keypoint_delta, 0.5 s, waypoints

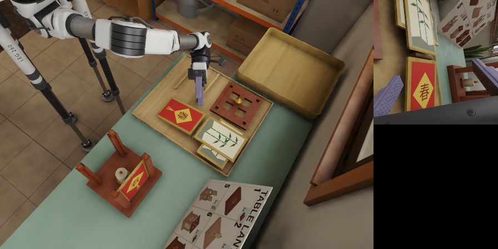R 78 782 501, -2 34 -94, -15 -93 -33, 110. Base. Camera 875, 4 89 45, 100 -4 0

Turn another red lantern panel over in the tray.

R500522477498498499497498501 B500500500
